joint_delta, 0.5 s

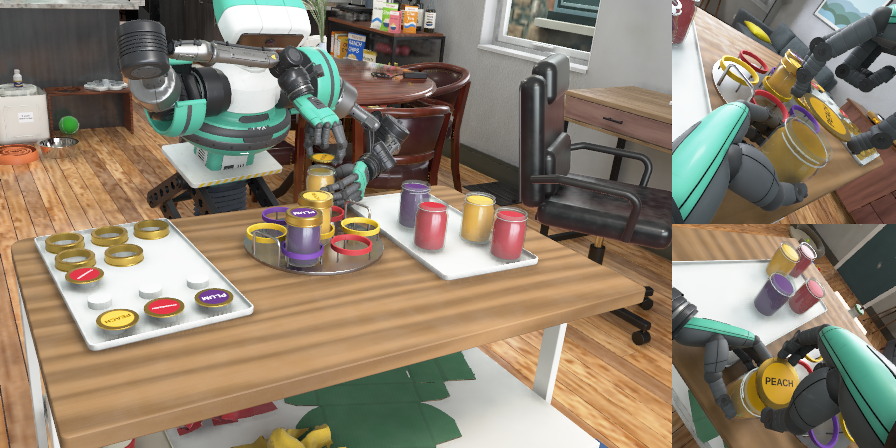R joints 143 36 -99 132 81 -74 85, 424 1 130, 2 0 -100, 96 26 2, 60, tips 15 9 124, 24 85 126, 6 84 125, -10 40 64, -21 39 58. L joints 32 57 -35 129 105 -28 30, 419 2 53, -33 -91 -25, -94 35 -2, 59, tips 16 -10 125, 21 -85 125, 4 -85 125, -13 -85 121, -27 -81 109. Torso joints 119. Base. Camera 1612 -965 580, -70 60 -37, 63 77 6

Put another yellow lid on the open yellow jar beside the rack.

R490488467524455512539497t500502500i500499500m500498500r500500500l500500500 L498499500498502500499485t502459489i500523497m500513498r501507499l500501500 B500500500
